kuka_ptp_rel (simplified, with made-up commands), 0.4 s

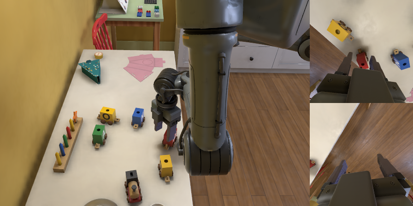R joints -24 14 -12 123 53 -99 -36, 267 -287 165, 0 0 -100, 0 -100 0, 94. L joints -17 13 -50 109 69 -85 61, 208 106 93, 0 1 -100, 98 -20 0, 54. Torso joints 595. Base. Camera -202 679 800, 48 -60 -64, -77 -64 2

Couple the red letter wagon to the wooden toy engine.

R: PTP_REL {A1 -0.05, A2 0.01, A3 -0.04, A4 0.04, A5 0.01, A6 0.01, A7 0.03}
L: PTP_REL {A1 3.65, A2 -2.74, A3 -4.99, A4 -4.76, A5 -2.87, A6 0.48, A7 32.59}
